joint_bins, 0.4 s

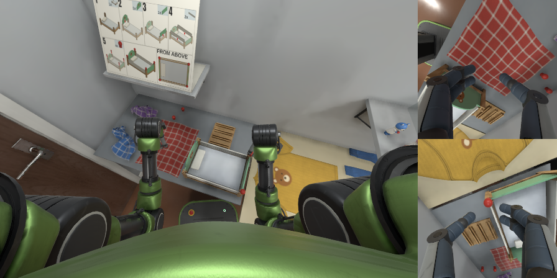R joints -4 -12 141 -25 -97 -149, 386 -244 189, 0 0 -100, -80 61 0, 42, tips 0 -30 146, 12 29 147, -12 29 147. L joints -5 -3 130 -11 -88 -166, 463 208 171, 0 0 -100, 98 21 0, 42, tips 0 30 145, 12 -29 147, -12 -29 147. Torso joints 617. Base. Camera 97 -4 844, 47 -3 -88, -6 -100 0

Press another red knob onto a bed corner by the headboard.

128 128 128 128 128 128 84 128 128 128 128 128 128 128 128 128 129 132 106 121 155 135 85 128 128 128 128 128 128 128 128 128 128 128 128 128
